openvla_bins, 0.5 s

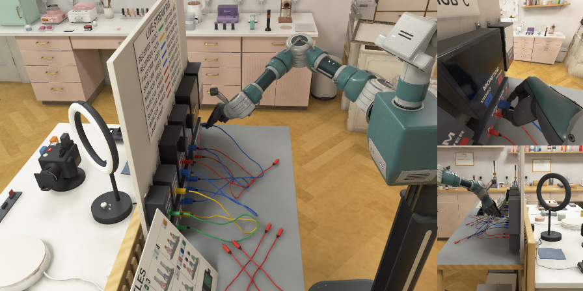R -37 -86 1487, -58 62 53, 10 -59 80, 7, tips 17 31 124, 15 61 126, 7 45 63, -10 43 56, -22 42 51. Base. Camera 972, -3 -81 -58

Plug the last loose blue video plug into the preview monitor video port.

120 126 131 136 124 123 0 128 128 128 128 128 128 128 128 128 128 128 128 128 128 128 128 128 128
